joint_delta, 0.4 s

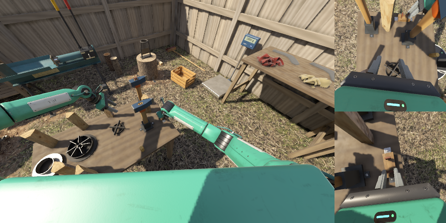R joints 38 11 -59 76 -152 67 23, 640 18 46, 35 21 -91, 50 -86 0, 22. L joints 77 62 -99 91 -73 48 -51, 616 332 195, 17 -47 -87, -94 -35 0, 52. Torso joints 722. Base. Camera 130 -1 785, 60 -3 -80, -4 -100 0

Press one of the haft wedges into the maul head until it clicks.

R503503501510502510502478 B500500500
